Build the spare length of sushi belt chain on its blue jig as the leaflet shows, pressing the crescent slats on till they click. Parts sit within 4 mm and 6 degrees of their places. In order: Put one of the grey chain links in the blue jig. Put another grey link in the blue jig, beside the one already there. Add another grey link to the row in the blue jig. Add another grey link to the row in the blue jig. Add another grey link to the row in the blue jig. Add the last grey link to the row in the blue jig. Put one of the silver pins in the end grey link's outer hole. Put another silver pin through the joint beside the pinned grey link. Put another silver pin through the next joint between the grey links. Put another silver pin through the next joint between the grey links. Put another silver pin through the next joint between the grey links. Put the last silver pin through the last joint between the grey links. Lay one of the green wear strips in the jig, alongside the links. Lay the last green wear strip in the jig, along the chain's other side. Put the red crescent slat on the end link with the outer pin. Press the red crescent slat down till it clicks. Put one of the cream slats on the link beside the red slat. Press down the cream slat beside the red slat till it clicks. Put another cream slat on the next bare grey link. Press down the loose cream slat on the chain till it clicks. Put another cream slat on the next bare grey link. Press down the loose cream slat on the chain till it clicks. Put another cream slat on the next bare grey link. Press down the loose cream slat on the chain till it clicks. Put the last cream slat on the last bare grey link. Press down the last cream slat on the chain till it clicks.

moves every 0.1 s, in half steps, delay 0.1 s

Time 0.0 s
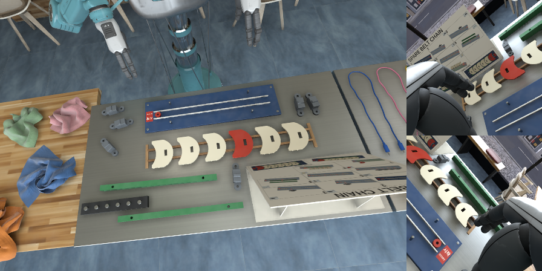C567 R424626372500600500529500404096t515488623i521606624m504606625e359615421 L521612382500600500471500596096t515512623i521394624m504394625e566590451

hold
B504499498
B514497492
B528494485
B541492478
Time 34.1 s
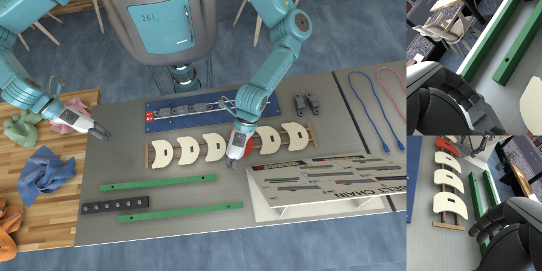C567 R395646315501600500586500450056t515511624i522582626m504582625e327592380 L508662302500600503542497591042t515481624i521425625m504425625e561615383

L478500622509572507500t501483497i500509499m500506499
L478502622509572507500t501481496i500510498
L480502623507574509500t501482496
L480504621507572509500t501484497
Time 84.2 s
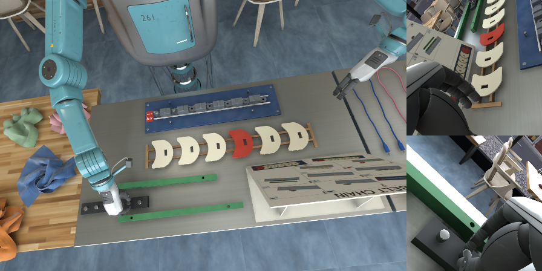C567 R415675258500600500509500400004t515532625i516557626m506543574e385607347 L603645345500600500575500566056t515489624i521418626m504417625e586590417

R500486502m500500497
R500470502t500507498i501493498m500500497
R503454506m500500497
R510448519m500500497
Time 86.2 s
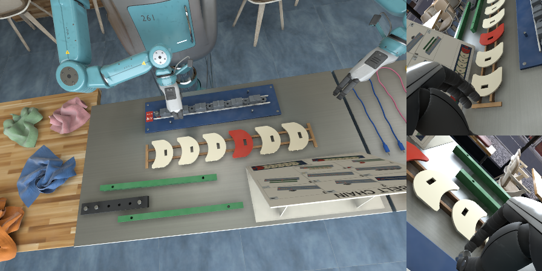C567 R464662340501600500509500400004t515532625i516557626m506545566e387619352 L603645345500600500575500566056t515489624i521418626m504417625e586590417

R521500534
R507500513
hold
hold
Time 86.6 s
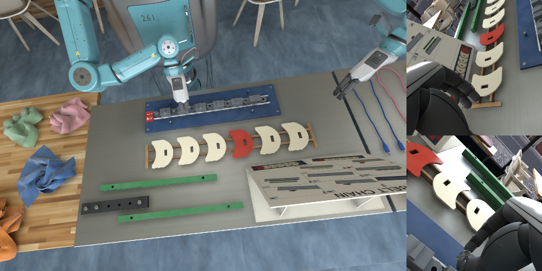C567 R468662347500600500509500400004t515532625i516557626m506545566e394622354 L603645345500600500575500566056t515489624i521418626m504417625e586590417

hold
hold
hold
R498500498
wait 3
R500502500e500492498 L500502500
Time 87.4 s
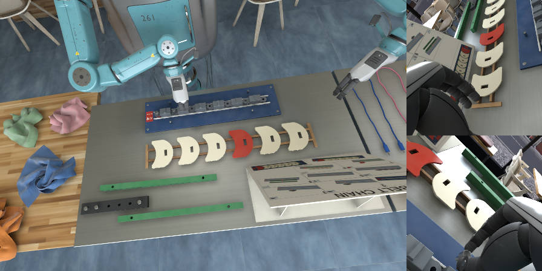C567 R467662347500600500509500400004t515532625i516557626m506545566e394622354 L603645345500600500575500566056t515489624i521418626m504417625e586590417

Re500486500 Le498496498
Re497484506 Le496490498
R500498500e497486508 L500500500e496488496
Re497488506 L500500500e498492498
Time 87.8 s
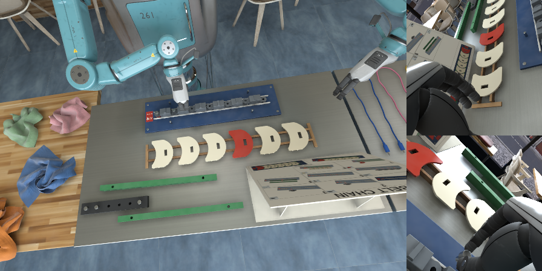C567 R467662346500600500509500400004t515532625i516557626m506545566e394619354 L603645345500600500575500566056t515489624i521418626m504417625e586589416

hold
L500500500
hold
hold
R511506515
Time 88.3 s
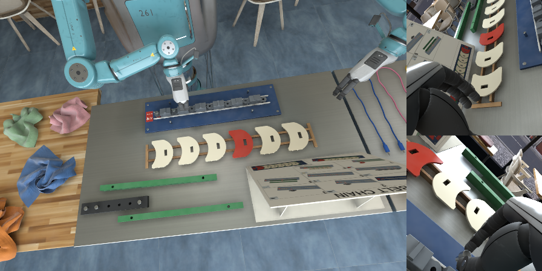C567 R467662346500600500509500400004t515532625i516557626m506545566e393618355 L603645345500600500575500566056t515489624i521418626m504417625e586588416

R517516528
R518528526t502507498i501495499
R511534515
R503524506
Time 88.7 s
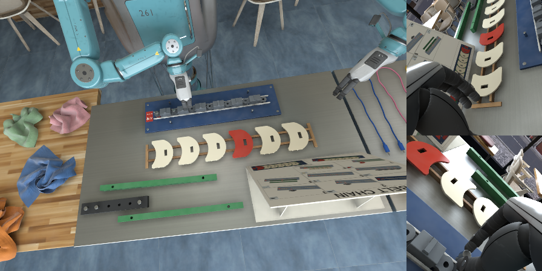C567 R470666351500600500509500400003t516533624i516557626m506545566e397621357 L603645345500600500575500566056t515489624i521418626m504417625e586588416

hold
hold
R498504500498500500500
R498508500496500498500
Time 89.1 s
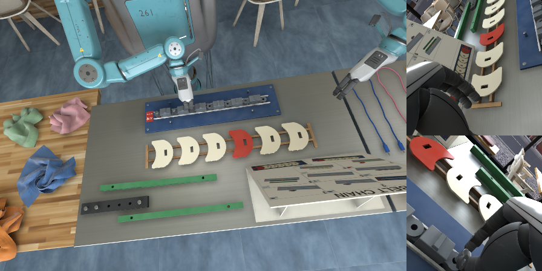C567 R471668351500600500509500400003t517533624i516558626m506545566e397622358 L603645345500600500575500566056t515489624i521418626m504417625e586588416

R498510500
R498510500
R500514500
R500516500
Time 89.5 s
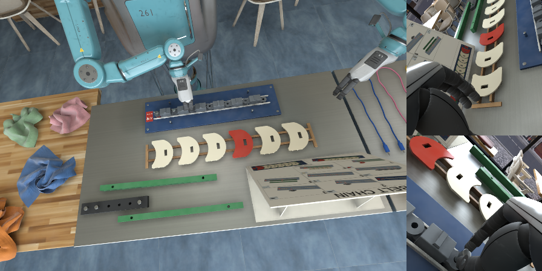C567 R470671351501600498509498400003t517533624i516558626m506545566e396623358 L603645345500600500575500566056t515489624i521418626m504417625e586588416

R500516500
R500516500t499505499i501493498
hold
hold
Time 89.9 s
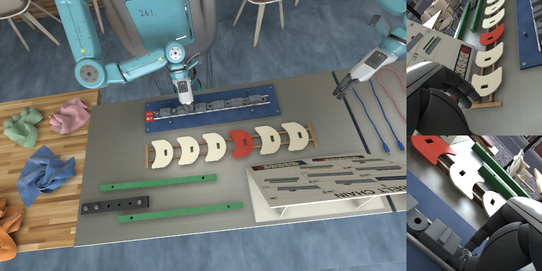C567 R470674351501600498509498400003t516533624i516557626m506545566e396624359 L603645345500600500575500566056t515489624i521418626m504417625e586588416

hold
Rt500503499i500497499
Rt500500499i500499500
Rt500499500i500501500
Rt500498500i500502500
Rt500498500
Rt500497500i500503500
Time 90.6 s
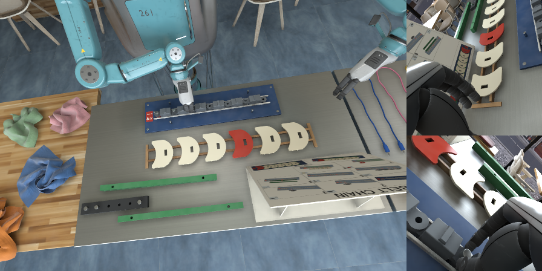C567 R470674351501600498509498400006t516531624i516559626m506545566e396624359 L603645345500600500575500566056t515489624i521418626m504417625e586588416

Rt500492500i499510499m500500502
R500500500t499491500i499511499
Rt499495500m500498505
hold
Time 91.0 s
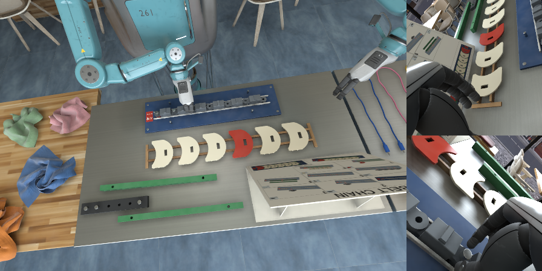C567 R470674351501600498509498400018t515523624i515569625m507544568e396624359 L603645345500600500575500566056t515489624i521418626m504417625e586588416

Ri500501500m500500505
Rm500500502
R500490500m500500502
R500470500m500500502e503484488
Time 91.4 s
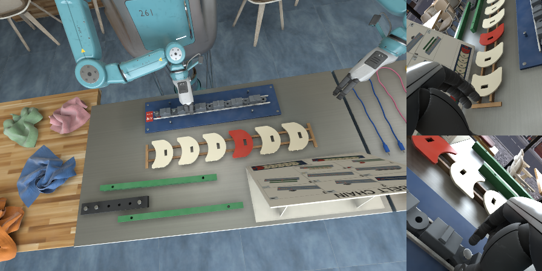C567 R470674351501600498509498400019t515523624i515571625m507543573e396624359 L603645345500600500575500566056t515489624i521418626m504417625e586588416

R489456489502500502500
R471454469
R447464445504500502500
R429482425
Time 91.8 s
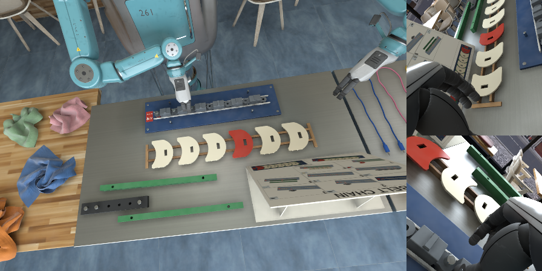C567 R466665347500600499509499400019t515523624i515571625m507543574e390618355 L603645345500600500575500566056t515489624i521418626m504417625e586588416

R418494416e409464487
R414498413
R414498413
R414500411
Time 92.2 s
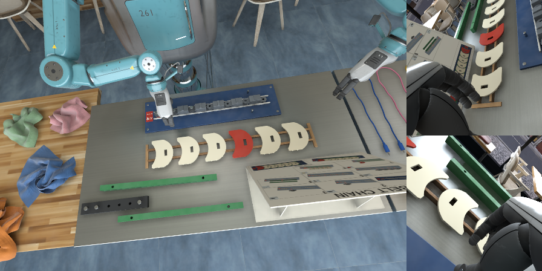C567 R449664329500600500510500400019t515523624i515571625m507543574e371611354 L603645345500600500575500566056t515489624i521418626m504417625e586588416

R414500411e429464511
R414500411e437464512
R414500413e447468513
R414500413e454472514
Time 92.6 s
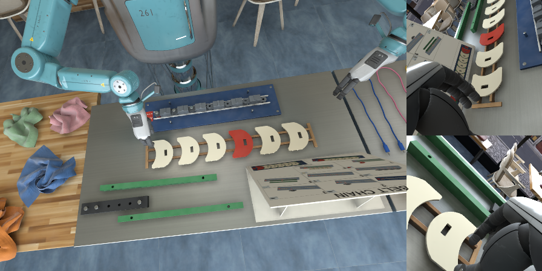C567 R433664313500600501510501400019t515523624i515571625m507543574e360606356 L603645345500600500575500566056t515489624i521418626m504417625e586588416

R414498413
R414498413
R416500414
R416500412
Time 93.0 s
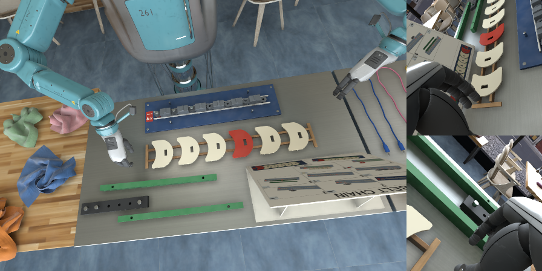C567 R415664295500600501510501400019t515523624i515571625m507543574e352601358 L603645345500600500575500566056t515489624i521418626m504417625e586587416

R414500411
R414498413
R416500416e518486482
R418500416
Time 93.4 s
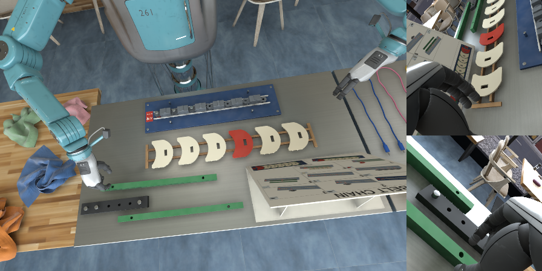C567 R395664274500600501510501400019t515523624i515571625m507543574e353597356 L603645345500600500575500566056t515489624i521418626m504417625e586588416

R425498423
R439498440
R461500462498500502500
R484502482
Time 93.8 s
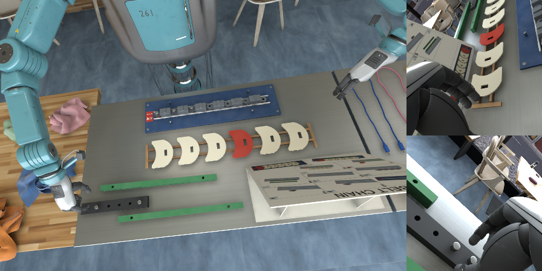C567 R381663260500600501510501400019t515523624i515571625m507543574e362597351 L603645345500600500575500566056t515489624i521418626m504417625e586588416

hold
hold
hold
hold
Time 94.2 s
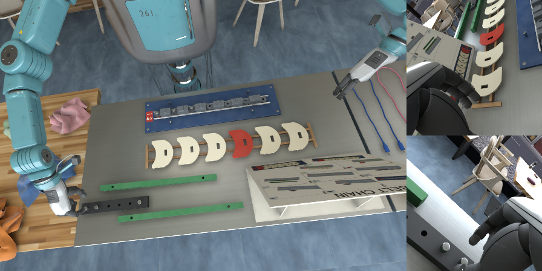C567 R380664258500600500510500400019t515523624i515571625m507543574e363597351 L603645345500600500575500566056t515489624i521418626m504417625e586588416

R500498500 L500498500
Re488504501 Le502506502
Re480510500 Le504512504
Re478514500 Le503516506
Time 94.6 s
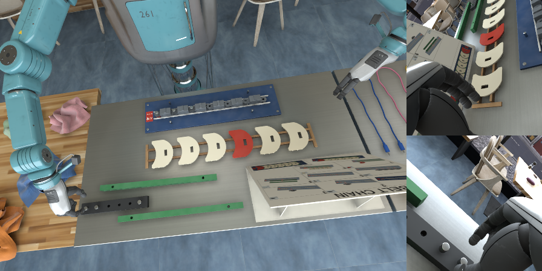C567 R380664258499600500510500400019t515523624i515571625m507543574e361598351 L603645345500600500575500566056t515489624i521418626m504417625e586589417

R500496500e478514500 Le503518506
Re476518500 Le504520504
Re476522500 Le506524505
Re476524498 Le504526504
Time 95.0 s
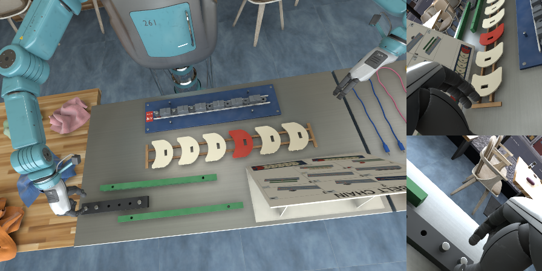C567 R380664259499600500510500400019t515523624i515571625m507543574e356602351 L603645345500600500575500566056t515489624i521418626m504417625e587593418

Re478522498 Le504526504
Re480524498 Le504528502
Re482524496 Le504528500
Re484522496 Le502526500
